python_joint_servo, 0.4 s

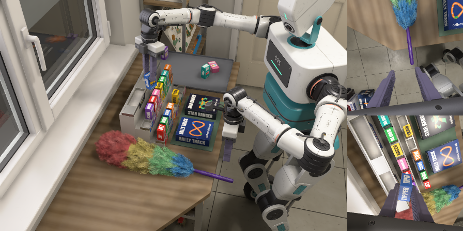R joints 96 24 -75 54 -92 101 -2, 613 -197 270, 7 11 -99, -54 84 5, 27. L joints 99 54 -89 117 98 -94 37, 397 222 197, 0 0 -100, -45 -89 0, 50. Torso joints 354. Base. Camera 784 1121 1255, -15 -72 -67, -98 21 -1
right.servo_j([1.684, 0.422, -1.308, 0.949, -1.608, 1.771, -0.030])
right.gripper.move(0.027)
left.servo_j([1.728, 0.948, -1.561, 2.048, 1.714, -1.647, 0.639])
left.gripper.move(0.050)
torso.move(0.354)
base.move(0.000, 0.000, 0.000)

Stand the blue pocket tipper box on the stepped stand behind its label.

right.servo_j([1.657, 0.161, -1.315, 0.659, -1.619, 1.639, -0.533])
right.gripper.move(0.025)
left.servo_j([1.728, 0.946, -1.561, 2.046, 1.715, -1.647, 0.640])
